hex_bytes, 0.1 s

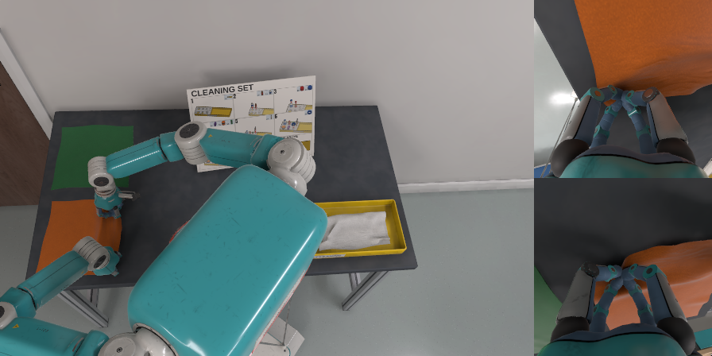R -394 1354 599, -3 99 -16, -74 -13 -65, 4, tips 0 -11 119, 6 0 117, 0 7 118, -6 0 117. L -371 1356 428, 1 98 17, -66 -13 74, 0, tips 0 5 118, 7 0 120, 0 -7 120, -5 0 119. Base. Camera 2167, 7 87 48, 100 -8 0

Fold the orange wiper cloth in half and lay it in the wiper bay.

7FA8027FF800800800FFF800800800800800800800800800800800800800800800800800800FFF800800800800800800800800800800800800800800800
